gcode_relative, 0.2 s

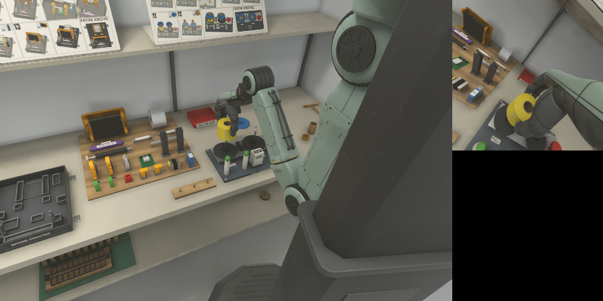R 458 178 158, 0 0 -100, 94 34 0, 65, tips 20 12 149, 31 96 150, 8 97 150, -13 52 67. Base. Camera -332 297 747, 74 -11 -67, -10 -99 6

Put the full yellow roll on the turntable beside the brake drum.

G91 G1 X-0.2 Y0.0 Z-19.1 A0.0 B0.0 C0.0 S49.8
